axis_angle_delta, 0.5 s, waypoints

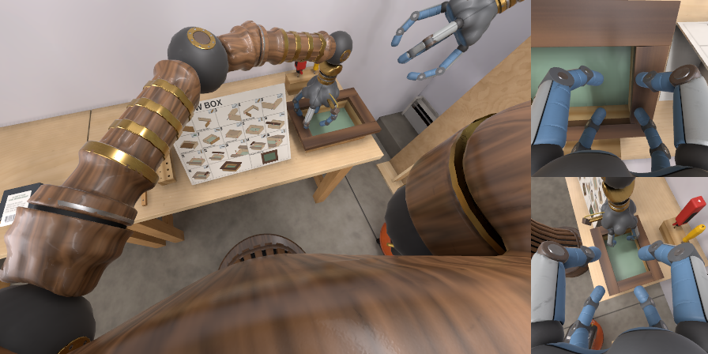R 534 -570 354, 18 64 -75, 51 -71 -48, 87, tips 0 -53 178, 54 0 179, 0 53 178, -53 0 179. L 594 -351 97, -1 6 -100, -72 70 5, 79, tips 0 48 176, 48 0 178, 0 -50 178, -50 3 176. Base. Camera 90 -18 744, 41 -11 -91, -26 -97 0

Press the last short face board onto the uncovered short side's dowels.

right position: 0.2 -0.2 -0.1; rotation: 0.75 0.65 -0.12 0.1; gripper: 8.7; thumb: 0.0 0.0 0.0; index: 0.0 0.0 0.0; middle: -0.1 0.0 0.0; ring: 0.0 0.0 0.0
left position: -0.2 0.3 2.1; rotation: -0.99 -0.13 0.10 3.0; gripper: 8.2; thumb: 0.0 0.3 0.3; index: 0.2 0.0 0.1; middle: 0.0 -0.2 0.1; ring: -0.1 -0.3 0.3
base: 0.0 0.0 -0.1
